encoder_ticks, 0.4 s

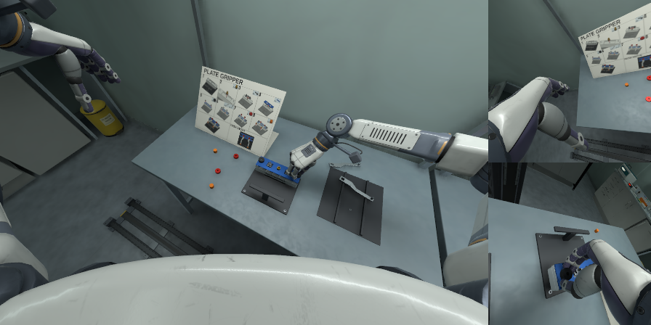R joints 79 55 -100 98 119 -62 -83, 453 -204 86, 0 -1 -100, -38 92 -1, 17, tips 14 29 124, 23 62 125, 6 60 125, -10 43 56, -22 42 51. L joints 64 59 -18 119 70 -113 37, 472 336 413, 0 0 -100, -100 0 0, 96, tips 15 12 123, 21 -106 124, 4 -106 125, -13 -107 122, -28 -104 102. Torso joints 775. Camera 123 0 626, 58 1 -82, 1 -100 0
2951,2675,908,3164,3401,1338,1109,17,14,29,124,23,62,125,6,60,125,-10,43,56,-22,42,51,2772,2723,1845,3398,2850,765,2466,96,15,12,123,21,-106,124,4,-106,125,-13,-107,122,-28,-104,102,775

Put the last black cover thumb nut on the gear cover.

2981,2791,833,3343,3125,1640,1712,1,19,45,120,22,53,122,6,58,124,-10,42,56,-21,41,51,2771,2724,1845,3399,2850,766,2465,96,15,12,123,21,-106,124,4,-106,125,-13,-107,122,-28,-104,102,776
